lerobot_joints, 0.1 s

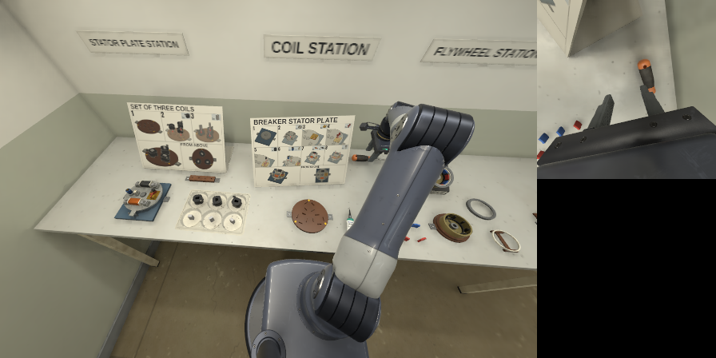R joints 23 52 55 3 63 -113, 630 -235 963, 16 -2 -99, 99 -2 16, 50. Torso joints 513. Base. Head 6 53. Camera 16 160 1531, 60 6 -80, 10 -100 0
{"j1.pos": 23.3, "j2.pos": 52.2, "j3.pos": 55.4, "j4.pos": 2.6, "j5.pos": 63.5, "j6.pos": -113.2, "grip.pos": 45, "t1.pos": 512.9, "forward.pos": 0.0, "left.pos": 0.0, "turn_left.pos": 0.0, "pan.pos": 5.6, "tilt.pos": 52.6}

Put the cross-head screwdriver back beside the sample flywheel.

{"j1.pos": 24.7, "j2.pos": 42.3, "j3.pos": 70.6, "j4.pos": 1.5, "j5.pos": 53.9, "j6.pos": -109.5, "grip.pos": 64, "t1.pos": 512.9, "forward.pos": 0.0, "left.pos": -0.1, "turn_left.pos": 0.0, "pan.pos": 5.5, "tilt.pos": 52.6}
